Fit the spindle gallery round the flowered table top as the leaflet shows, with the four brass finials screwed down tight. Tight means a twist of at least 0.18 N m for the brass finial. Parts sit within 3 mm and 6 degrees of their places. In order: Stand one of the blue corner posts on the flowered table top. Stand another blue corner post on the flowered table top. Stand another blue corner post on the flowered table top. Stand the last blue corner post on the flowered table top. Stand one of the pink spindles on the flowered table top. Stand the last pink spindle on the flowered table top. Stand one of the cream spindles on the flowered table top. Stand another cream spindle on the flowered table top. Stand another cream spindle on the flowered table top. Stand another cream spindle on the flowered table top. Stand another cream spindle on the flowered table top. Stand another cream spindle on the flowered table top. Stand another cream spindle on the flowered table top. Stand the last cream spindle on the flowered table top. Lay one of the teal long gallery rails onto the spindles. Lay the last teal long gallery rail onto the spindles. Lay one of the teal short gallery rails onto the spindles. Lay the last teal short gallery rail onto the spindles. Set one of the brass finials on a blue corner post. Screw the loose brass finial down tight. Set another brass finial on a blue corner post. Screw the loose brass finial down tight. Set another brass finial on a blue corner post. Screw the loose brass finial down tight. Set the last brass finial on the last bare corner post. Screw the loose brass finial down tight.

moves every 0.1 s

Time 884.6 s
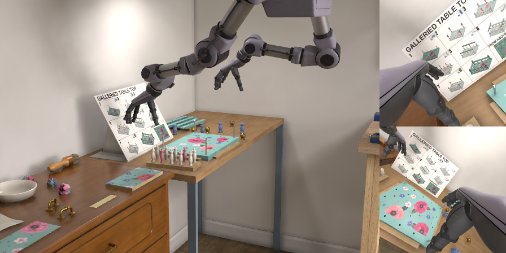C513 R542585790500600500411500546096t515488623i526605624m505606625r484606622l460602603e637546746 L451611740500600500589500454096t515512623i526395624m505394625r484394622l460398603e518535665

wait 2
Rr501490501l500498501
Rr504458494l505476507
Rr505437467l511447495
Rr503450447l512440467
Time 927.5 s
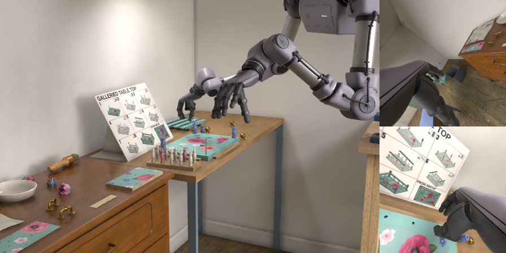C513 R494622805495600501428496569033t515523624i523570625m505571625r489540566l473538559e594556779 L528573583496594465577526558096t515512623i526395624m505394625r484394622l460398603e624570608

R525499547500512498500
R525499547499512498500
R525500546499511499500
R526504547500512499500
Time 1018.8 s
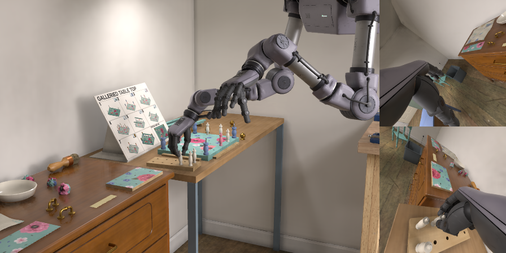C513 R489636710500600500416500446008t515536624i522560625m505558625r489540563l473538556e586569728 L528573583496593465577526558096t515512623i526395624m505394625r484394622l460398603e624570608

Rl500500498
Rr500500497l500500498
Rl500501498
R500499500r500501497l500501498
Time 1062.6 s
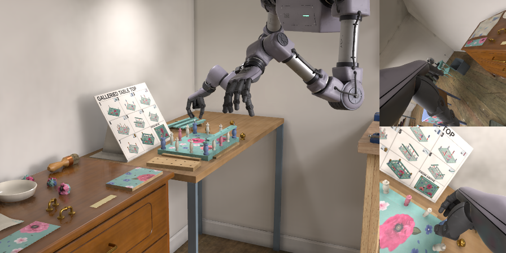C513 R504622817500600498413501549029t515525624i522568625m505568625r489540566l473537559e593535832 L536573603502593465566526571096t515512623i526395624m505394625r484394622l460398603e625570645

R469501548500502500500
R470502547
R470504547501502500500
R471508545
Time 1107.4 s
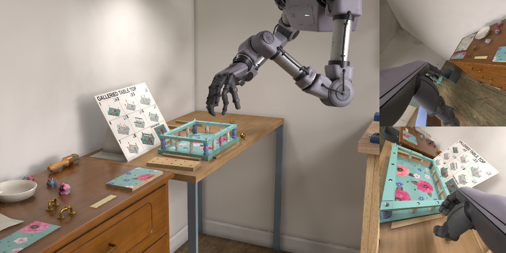C513 R533623833500600498405500467034t515522625i523571625m505571625r489540566l473538559e619525855 L526573633496593465577526559096t515512623i526395624m505394625r484394622l460398603e621570659

R509506522500520500500
R509506522500519500500
R509506522501520500500
R509505522501520500500
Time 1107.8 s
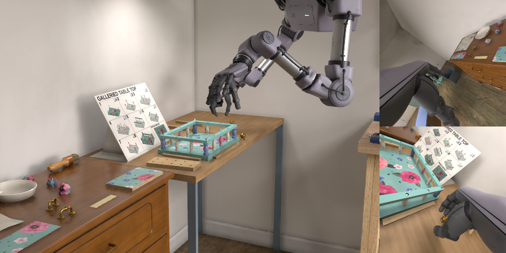C513 R537625842500600498400500495034t515522625i523571625m505571625r489540566l473538559e623526854 L526573633496593465577526559096t515512623i526395624m505394625r484394622l460398603e621570659

R509505523500520501500
R508505523500520501500
R508506523500521500500
R508506521500520500500
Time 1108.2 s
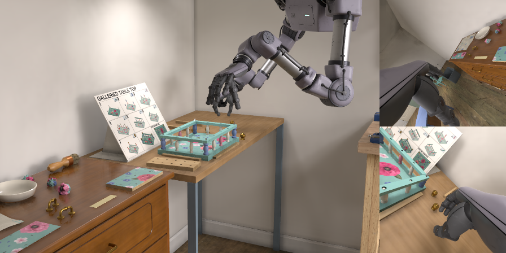C513 R540627852500600499403500524034t515522625i523571625m505571625r489540566l473538559e624525854 L526573633496593465577526559096t515512623i526395624m505394625r484394622l460398603e621570659

R509505522500520500500
R509505523501520500500
R509505523500520499500
R509505523500520499500
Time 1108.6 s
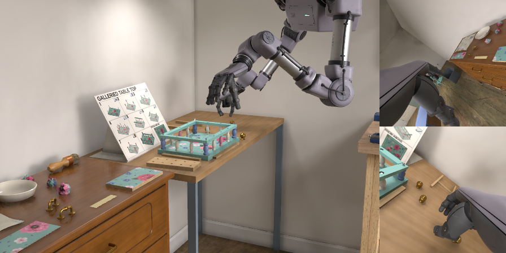C513 R544629861500600499413500550034t515522625i523571625m505571625r489540566l473538559e626526853 L526573633496593465577526559096t515512623i526395624m505394625r484394622l460398603e621570659

R509505523501520500500
R509505523501520500500
R509506522501520500500
R508505523501520500500
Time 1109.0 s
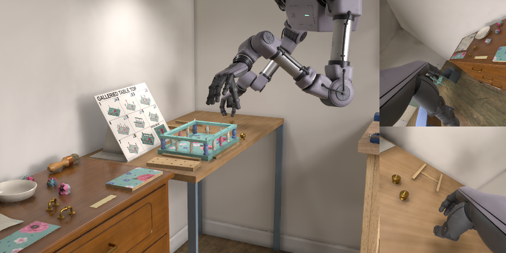C513 R548631870499600499431500572034t515522625i523571625m505571625r489540566l473538559e626528852 L526573633496593465577526559096t515512623i526395624m505394625r484394622l460398603e621570659

R509506523501520499500
R509506523500520499500
R509506523500520500500
R509507522501520500500
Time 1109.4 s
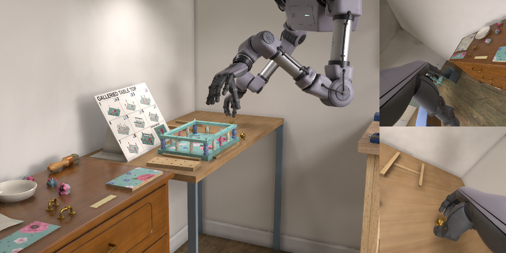C513 R551634880500600499454501589034t515522625i523571625m505571625r489540566l473538559e624531850 L526573633496593465577526559096t515512623i526395624m505394625r484394622l460398603e621570659

R507508517501518499500
R504509511501515499500
R502508506500511500500
R502506502500508500500
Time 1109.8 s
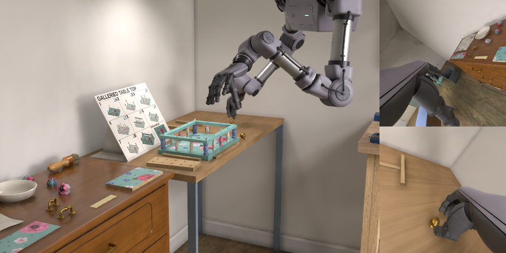C513 R554637885500600500474500597034t515522625i523571625m505571625r489540566l473538559e622537847 L526573633496593465577526559096t515512623i526395624m505394625r484394622l460398603e621570659

hold
R499501500
hold
hold
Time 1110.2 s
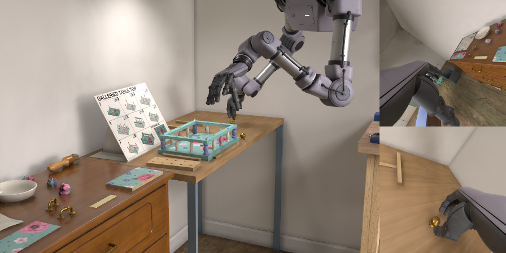C513 R554638885500600500478500597034t515522625i523571625m505571625r489540566l473538559e621538846 L526573633496593465577526559096t515512623i526395624m505394625r484394622l460398603e621570659

R499504502
R498510503
R498515502
R499517500
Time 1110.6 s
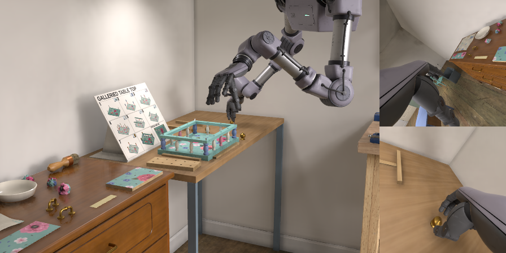C513 R553642886500600500477500597034t515522625i523571625m505571625r489540566l473538559e620542844 L526573633496593465577526559096t515512623i526395624m505394625r484394622l460398603e621570659

R500514500
R500510500
hold
hold
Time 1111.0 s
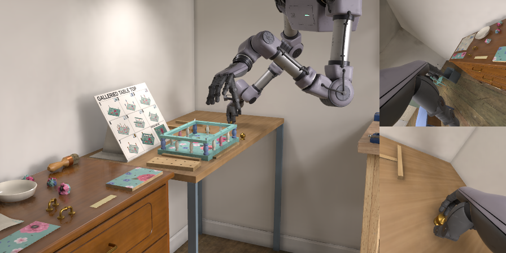C513 R553646886500600500477500597034t515522625i523571625m505571625r489540566l473538559e619546840 L526573633496593465577526559096t515512623i526395624m505394625r484394622l460398603e621570659

hold
R500500500
hold
Rt500504500i500497500m500497500
Rt500506500i500496500m500495500
Ri500496500m500495500
Rt500505500i500496500m500495500
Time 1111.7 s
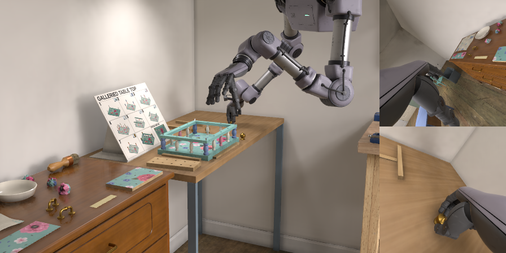C513 R553646886500600500477500597026t515527625i522568625m505567625r489540566l473538559e619546840 L526573633496593465577526559096t515512623i526395624m505394625r484394622l460398603e621570659

Rt500505500i500496500m500495500
Rt500502500i500496500m500495500
Rt500499500i500496500m500500499
Ri500495500m500501499
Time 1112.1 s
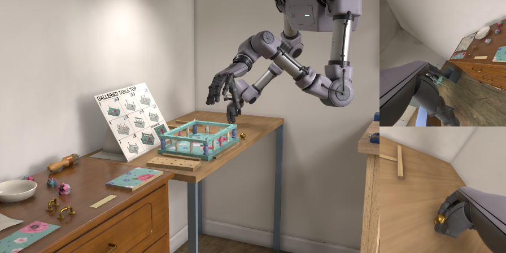C513 R553646886500600500477500597021t515528625i522564625m505564626r489540566l473538559e619546840 L526573633496593465577526559096t515512623i526395624m505394625r484394622l460398603e621570659

Rt500506499i500499500m500497499
Rt501513497i500498499m500494499r500501498l500500498
Rt501512497r500500497
Rt501512497i500497499r500500497l500500497
